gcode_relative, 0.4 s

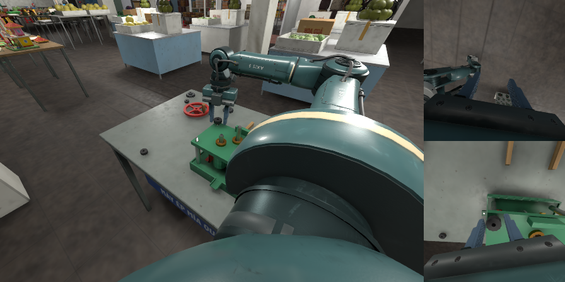R 356 -498 966, -1 6 -100, -96 -28 0, 41. L 299 381 1077, 0 1 -100, 100 2 0, 60. Base. Head -54 41. Camera 78 -68 1308, 44 -61 -66, -81 -58 0

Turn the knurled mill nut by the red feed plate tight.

T1 G91 G1 X-11.1 Y8.0 Z0.4 A-2.8 B-0.5 C26.7 S41.4
